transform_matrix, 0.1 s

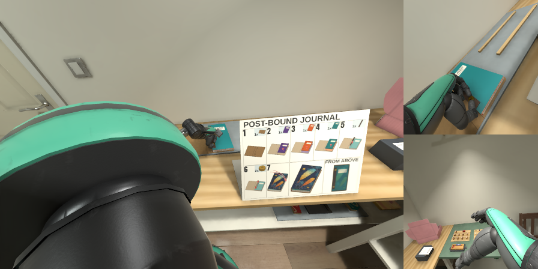R 379 -427 569, 67 43 -60, 67 -70 24, 96, tips 15 -12 123, 21 106 124, 4 106 125, -13 107 122, -28 104 102. L 368 482 30, 13 -8 -99, -83 -55 -6, 3, tips 18 -33 106, 18 -59 108, 7 -44 67, -10 -40 60, -21 -40 54. Base. Head 58 38. Camera 87 73 532, 36 67 -65, 84 -53 -8
right matrix: 0.317 0.668 0.674 0.379 0.561 -0.705 0.435 -0.427 0.765 0.240 -0.598 0.569; gripper: 0.096; thumb: 0.015 -0.012 0.123; index: 0.021 0.106 0.124; middle: 0.004 0.106 0.125; ring: -0.013 0.107 0.122; little: -0.028 0.104 0.102
left matrix: 0.538 -0.833 0.127 0.368 -0.832 -0.549 -0.078 0.482 0.135 -0.063 -0.989 0.030; gripper: 0.003; thumb: 0.018 -0.033 0.106; index: 0.018 -0.059 0.108; middle: 0.007 -0.044 0.067; ring: -0.010 -0.040 0.060; little: -0.021 -0.040 0.054
base: 0.000 0.000 0.000
head: 1.011 0.663

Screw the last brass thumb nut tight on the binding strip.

right matrix: 0.318 0.667 0.673 0.380 0.561 -0.705 0.434 -0.427 0.764 0.240 -0.599 0.568
left matrix: 0.161 -0.983 0.091 0.368 -0.977 -0.172 -0.128 0.482 0.142 -0.068 -0.988 0.029; gripper: 0.000; thumb: 0.018 -0.039 0.103; index: 0.019 -0.053 0.105; middle: 0.007 -0.044 0.064; ring: -0.010 -0.041 0.057; little: -0.021 -0.040 0.053
head: 1.009 0.662
